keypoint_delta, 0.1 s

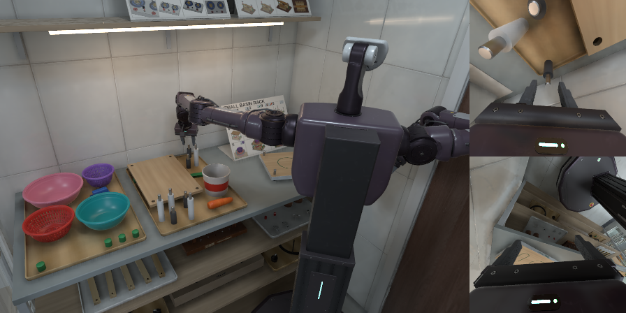R 646 659 1130, -38 91 17, -41 0 -91, 110. L -226 733 1492, 4 94 34, -99 0 12, 43. Base. Camera 823, 1 48 88, 100 -2 0

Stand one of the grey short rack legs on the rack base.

R500500501499500499499500499 L501530501499500501499501501 B500500500
